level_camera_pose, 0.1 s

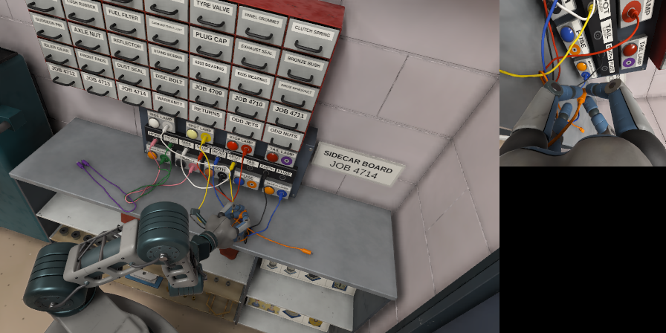R 93 843 622, 58 23 78, 77 -47 -44, 6, tips 0 -14 156, 20 0 158, 0 12 155, -43 0 164. Base. Camera 1644, 10 70 71, 99 -14 0
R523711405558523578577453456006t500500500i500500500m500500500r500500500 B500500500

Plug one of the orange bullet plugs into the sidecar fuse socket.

R525715417547520586575440473000t500526483m500462466
